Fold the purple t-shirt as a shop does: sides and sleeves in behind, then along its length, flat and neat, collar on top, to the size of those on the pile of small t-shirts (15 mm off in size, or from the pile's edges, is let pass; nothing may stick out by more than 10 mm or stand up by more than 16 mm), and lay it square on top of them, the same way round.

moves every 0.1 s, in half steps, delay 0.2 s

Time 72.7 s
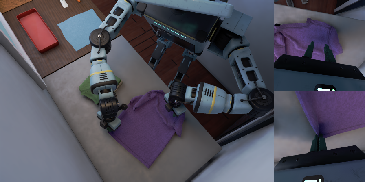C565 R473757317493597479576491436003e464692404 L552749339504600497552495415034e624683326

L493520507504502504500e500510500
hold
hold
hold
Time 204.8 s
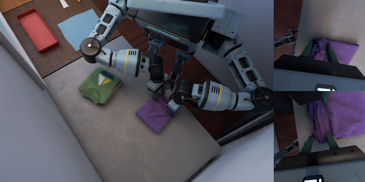C565 R539755363518593469430490430046e453698396 L555754343494600493430490430046e634693333

R501500501 L500500500
L500500500
hold
hold
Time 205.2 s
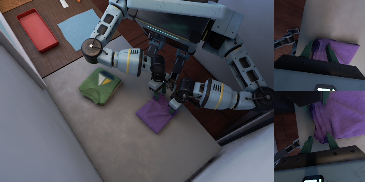C565 R540755364516593468430488430046e455698395 L556754345492599490430488430046e635694334

hold
R499502499501500499500 L500504500
R499504499503500497500 L501508501497500500500
R499506499503500497500e497498503 L501510501
R500506497504500499500 L501510501
hold
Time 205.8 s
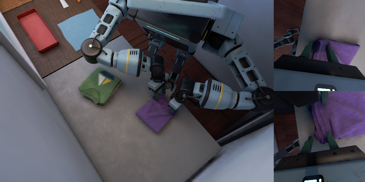C565 R539755364517593468430489430046e454699396 L556755345492599490430487429046e636694334

R500502500
L499500501499500501500
hold
hold
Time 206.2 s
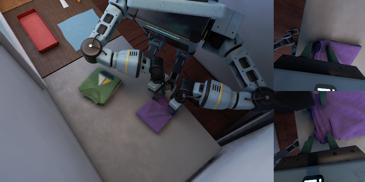C565 R539756363518594470430491430046e454698396 L557756345492599489430487430046e636694334

hold
R503500503
R504500504
R506500506
R506502506
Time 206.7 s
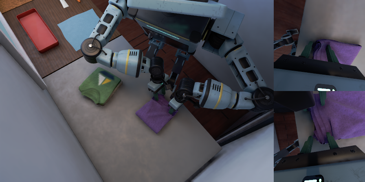C565 R539756363518594470430491430046e454698396 L556756345492599488430486430046e636694334

R506502506
R506500506
R504500504
R504500504
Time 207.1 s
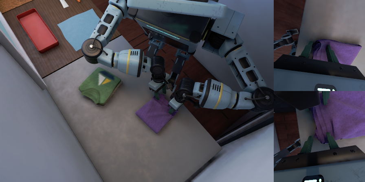C565 R541756365518594470430491430046e455699395 L556756345492599488430486430046e636694334

R506502506
R506502506
hold
hold
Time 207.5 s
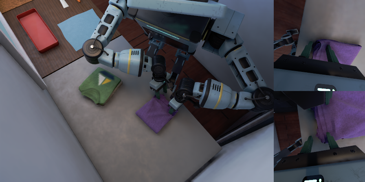C565 R542756366518594470430491430046e456699395 L556756345492599488430486430046e636694334

hold
R500492500
R499484499499500501500
R494482494497500506500
R491488489497500509500
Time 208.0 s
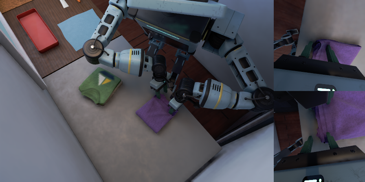C565 R542756366518594470430491430046e456699395 L556756345492599488430486430046e636694334

R491502489500500508500
R496514493502500507500 L501502499
R497518497 L500504500
R500520500501502501500 L500504500
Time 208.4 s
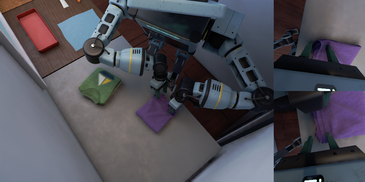C565 R541754364513594469430487430046e457696394 L556756345492599488430486430046e636694334

hold
R500504500500500500500
hold
hold
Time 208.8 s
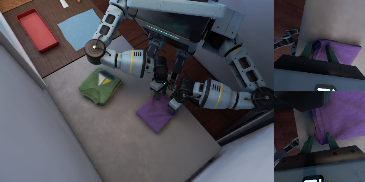C565 R540757364511595470430486430046e458698394 L556757345492599488430486430046e636695334

L500502500
R501502499
R501504499 L500504500
R501506499
hold
L500504500
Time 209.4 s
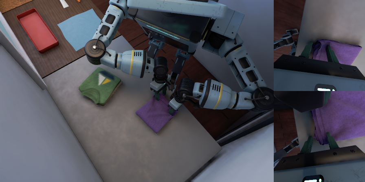C565 R540758364511595470430486430046e458698394 L556757345491599488430486430046e636695334

R500504500
hold
hold
hold
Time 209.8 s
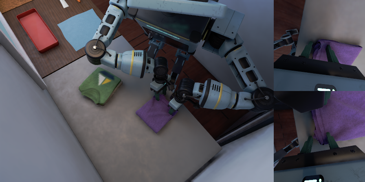C565 R541758364511595470430486430046e458698394 L556757345491599488430486430046e636695334

hold
L500504500
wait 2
R499504499500500500497 L500504500501500499497
hold
L500504500500500500497
hold
L501506499501500499497
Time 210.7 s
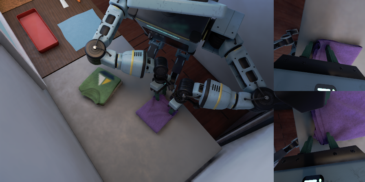C565 R540758364511595469430485430046e458698394 L556757345492599488430486430041e636695334

R500504500501500499497
L501504501501500499497
R501504499503500500497
L501506501501500499497
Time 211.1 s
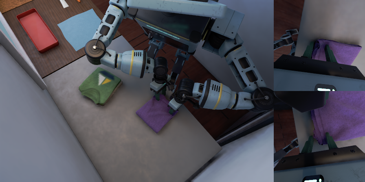C565 R540758364511594469430486430042e458698394 L556757345491599488430486430036e636695334

R501504501500500500497
L503506500501500499497
R501506501501500499497
L501506501501500499497
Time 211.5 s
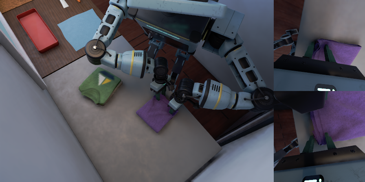C565 R540758363511595469430485430036e459698394 L556757345491599488430485430031e635695334

R501504501501500499497
L504506501501500499497
R501506501503498500497
L501506501501500499497
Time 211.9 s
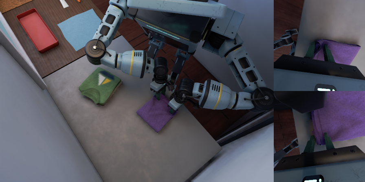C565 R540758363511594469430485430031e458698394 L556757345491599488430485430027e635695334

R501506501501500499497 L501506501
L501506501501500499497
R501506501501500499497
R501504501 L503506500501500499497
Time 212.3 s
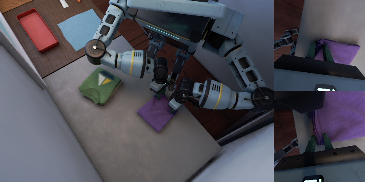C565 R540758363511595469430485430027e458698394 L556757345491599488430485430023e636695334

R501506501503500500497
L503504503501500499497
R500504503500500500497 L503506503
L503506500501500499497
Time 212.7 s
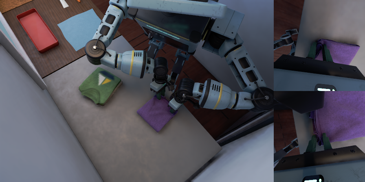C565 R540758363511595470430486430022e458698394 L556757345491599488430485430019e636695334

R501506501501500499497
hold
R501506501503500500497
hold
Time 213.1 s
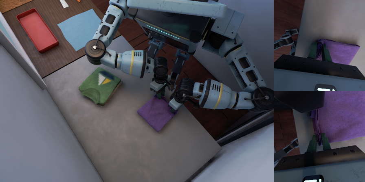C565 R540758363511594469430485430018e458698394 L556757345491599488430485430018e636695334

R500506500501500499497
hold
hold
R501506501501500501497
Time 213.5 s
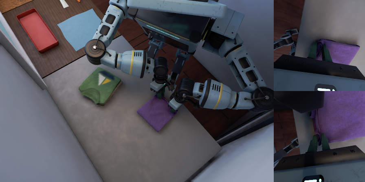C565 R540758363511595469430486430015e458698394 L556757345491599488430485430018e636695334

hold
R500506500
hold
hold
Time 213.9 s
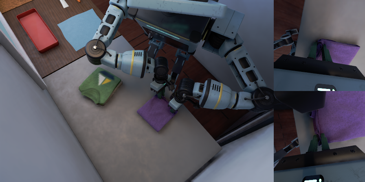C565 R541758364511595470430485430013e459698393 L556757345491599488430485430018e636695334

R500506500501500499493 L501504501501500499491
R500506500501500499493 L501504501501500499491
L503506500501500499493
L503508500501500499494
L503506500501500499495
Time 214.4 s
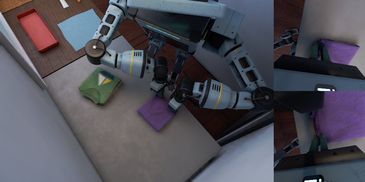C565 R541758364511595470430486430008e458698394 L556757345491599488430485430011e636695334

L501508501
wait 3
R500498500 L503500500
R499488499 L501490499504500499500
R497476497503498497500 L499478496507500498500
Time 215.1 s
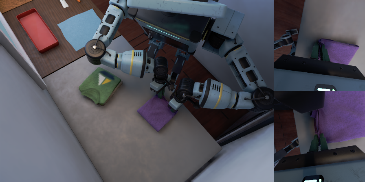C565 R541758364511595470430486430008e458698394 L556757345491599488430485430008e636695334

R494466497 L496468496507500498500
R493462493503500497500 L494462494507500498500
R491462492506500497500 L493460493506500500500
R490462490506500497500 L490462490504500499500
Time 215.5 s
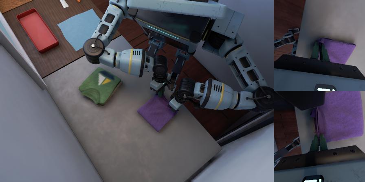C565 R540753363513595471430488429006e457696394 L556752344492599492430489429007e636693334

R490462490504500496500 L489464489506500497500
R487462487 L487466487506500497500
R486464486503500497500 L487468487504500499500
R487472487503500497500 L489474489504500499500
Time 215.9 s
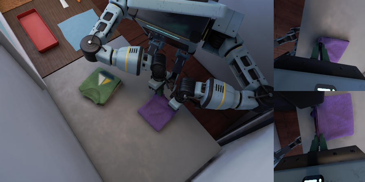C565 R538744361515595474430492429006e454692395 L554744342493600496430493429007e634689333

R490480490503500497500 L491482492
L496490496503500500500
hold
hold
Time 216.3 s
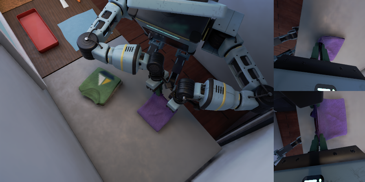C565 R535738359517596476430495429006e452689396 L552738340494600499430495429007e631687332

R500500500
hold
R497492497 L497494497
R494482494 L494482492
R489468489501500499500 L489468489501500499500
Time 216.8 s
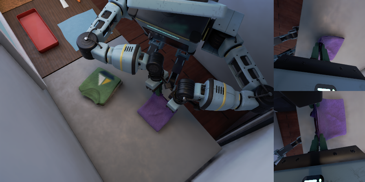C565 R535737358517596476430495429006e452689396 L551737340494600500430496429007e631687332

R484454485503500497500 L484456488503500497500e479472493
R480446483503500497500 L481450485
R481446485503500497500 L481450485503500497500
R481450485 L483454486503500497500
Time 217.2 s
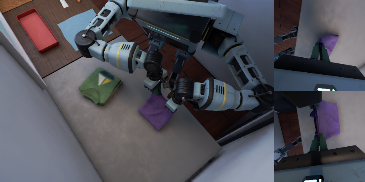C565 R532729356519596478430497429006e451686396 L549730337496600501430497429007e628683331

R480454486503500497500 L484456488503500497500
R479456490 L482456493
R476456496501498499500 L477458498501498499500
R469456503 L470458505
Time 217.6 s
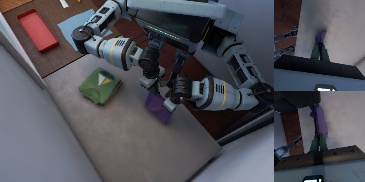C565 R528718353521596479430500429006e449681398 L545719335497600503430500429007e623679329

R459458513500498500500e473472522 L463458515500496500500
R455462520500496500500 L457464525
R452468523 L455470529500496500500e450474499
R452478526501496501500 L455480529e455476501
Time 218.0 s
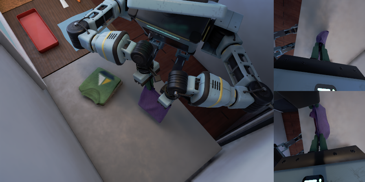C565 R520709354521596480431500428006e444676401 L538710337498600503431501428007e615674329

R454488528501496501500 L458488529500496500500
R455494526500496500500 L459494530500496500500
R454496528500496500500 L457496533500494500500
R452498532500494500500 L455496535500494500500
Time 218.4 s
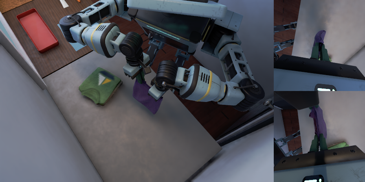C565 R510705360522596481433500426006e436674408 L529706343498600503433501426007e605669328

R451498533500494500500 L454496536500496500500
R452496535500496500500 L454496539500496500500
R452498535501496501500 L454498539500494500500e451488511
R451498536501494501500 L454498539501494501500e455486512
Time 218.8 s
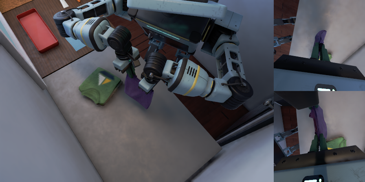C565 R501704366523596481436500423006e427676417 L520706350498600503435501424007e594668329

R452498537500494500500 L455498540501496501500
R455500537500496500500 L457498542500496500500
R455500537500496500500 L457500542500494500500
R457500539501496501500 L458500540
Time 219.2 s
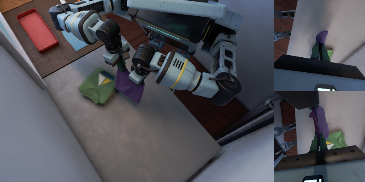C565 R489704374523596482439500421006e420678427 L509705359498600503438501421007e583665332

R458500537501496501500 L460500539500496500500
R458500537500496500500 L461500540
R458500540500496500500 L460500542499496501500e458490523
R457500539 L460500542e454488528
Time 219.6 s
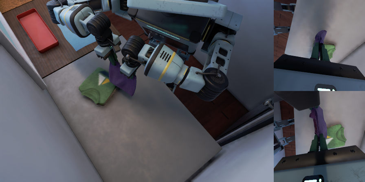C565 R480703383523596483441500419006e414680439 L500705368498600503441501419007e572664336

R460500539500496500500 L460500542501496501500e452492529
R458500537 L460500542e454492530
R460502539503496500500 L460500542500496500500e457498530
R460502539e492500562 L460500542e457496533
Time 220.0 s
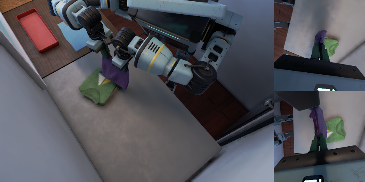C565 R471703391524596483443500418006e410682452 L491705377497600503443501418007e562662342

R460502539500498500490 L460502542500498500500
R464500534500498500500 L467502537500496500500
R472502529500496500500 L475502529
R483502517 L483500517e482512513
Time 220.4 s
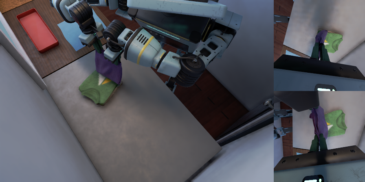C565 R461704400524596484445500417005e409682466 L482705386498600503445501417007e552661349

hold
R500500500501500501500
hold
hold
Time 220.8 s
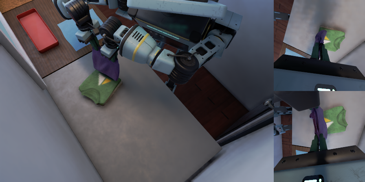C565 R458704403525596484446500416005e409683473 L479706390498600503446501416007e548663353

hold
hold
hold
hold
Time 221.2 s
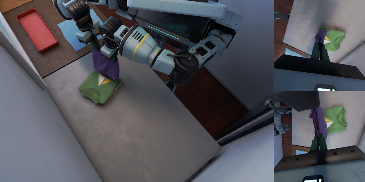C565 R458704403524596485446500416005e409683472 L479706390498600503446501416007e548663352

hold
hold
R504500507 L504500507
R509500514 L509500514
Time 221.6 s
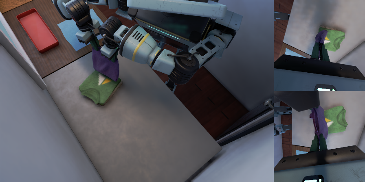C565 R459704403524596485446500416005e409683472 L479706390498600503446501416007e548663352

R514502520 L514502520
R517504522 L517502522
R517504522 L517504522
R514506520 L514506520
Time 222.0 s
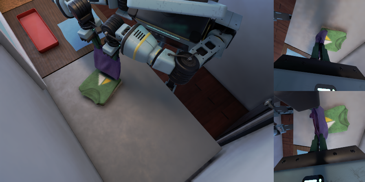C565 R461704406524596484446500416005e409682474 L482706393497600502446501416007e548663352

R512508517 L512508517
R509510514 L509510514
R507516510 L507516510
R504524507 L504524507
